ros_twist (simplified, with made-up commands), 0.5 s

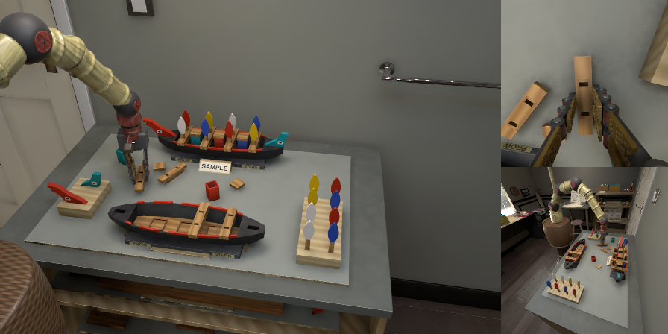R 677 -149 37, -1 1 -100, -26 96 1, 25. Base. Camera -464 -735 966, 79 14 -59, 17 -99 -1

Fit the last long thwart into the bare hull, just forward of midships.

twist: {linear: {x: 0.000, y: -0.001, z: 0.086}, angular: {x: 0.00, y: 0.00, z: 0.00}}
gripper: {position: 0.016}
cmd_vel: {linear: {x: 0.000, y: 0.000}, angular: {z: 0.000}}
